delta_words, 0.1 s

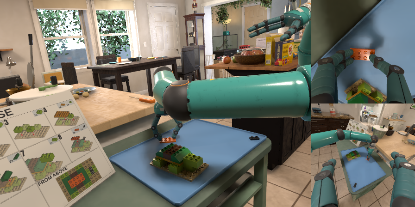R 373 9 762, -91 37 -17, -25 -18 95, 126, tips 0 -75 146, 12 74 147, -12 74 147. L 13 351 789, -2 100 0, 100 2 -3, 37, tips 0 23 146, 12 -31 147, -12 -31 147. Base. Camera 1182, -3 27 96, 99 10 0

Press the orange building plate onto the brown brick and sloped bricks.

R right 0 L up 5 close 15t500490496i500508498m500508498
